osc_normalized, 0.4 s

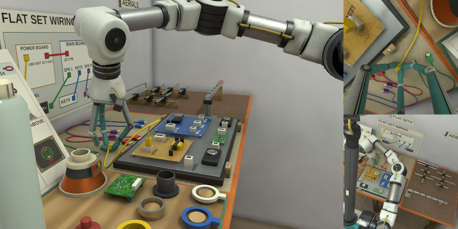R 694 106 759, 19 -22 -96, 94 33 11, 6, tips 0 -15 201, 5 3 200, -6 3 200. Base. Camera 321 669 1042, 32 -90 -29, -94 -33 1

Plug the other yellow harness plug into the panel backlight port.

[-0.113, 0.004, 0.391, 0.113, -0.216, -0.332, 0.92, 0.000, 0.000, 0.000, 0.000, 0.000, 0.000, 0.000, 0.000, 0.000, 0.000, 0.000, 0.000]
